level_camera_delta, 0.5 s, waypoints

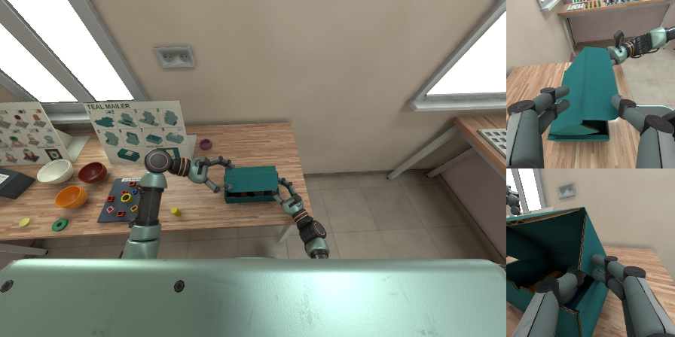R 102 641 336, -48 0 88, 88 0 48, 1, tips 0 -9 146, 12 10 148, -12 9 146. L -88 541 310, 83 55 11, 3 15 -99, 60, tips 0 39 146, 12 -38 147, -12 -38 147. Base. Head 0 57. Camera 738, 0 84 54, 100 0 0

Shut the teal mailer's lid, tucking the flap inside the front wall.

R501501500500500500499t500506498i500496499m500497499 L555518509486500500501t500501500i500500500m500500500 B500500500
